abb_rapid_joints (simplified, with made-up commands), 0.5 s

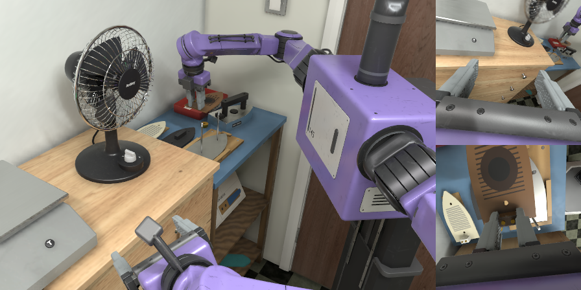R joints 125 98 58 116 -52 -128 13, 368 -482 173, -11 -13 -99, -77 63 0, 27. L joints 136 88 46 103 -6 -67 138, 511 301 321, 35 -87 -36, -87 -44 22, 94. Torso joints 814. Base. Camera 495 757 775, -14 -84 -52, -99 13 5
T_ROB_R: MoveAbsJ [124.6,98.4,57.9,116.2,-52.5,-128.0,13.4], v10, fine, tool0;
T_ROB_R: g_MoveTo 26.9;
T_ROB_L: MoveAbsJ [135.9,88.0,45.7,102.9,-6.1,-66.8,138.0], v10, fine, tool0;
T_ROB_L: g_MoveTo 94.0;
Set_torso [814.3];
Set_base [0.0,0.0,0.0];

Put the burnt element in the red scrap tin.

T_ROB_R: MoveAbsJ [122.9,100.6,57.4,93.7,-64.3,-117.7,-16.7], v300, fine, tool0;
T_ROB_R: g_MoveTo 0.0;
T_ROB_L: MoveAbsJ [135.9,88.0,45.7,102.8,-6.1,-66.8,138.1], v10, fine, tool0;
Set_base [-0.2,0.0,0.0];
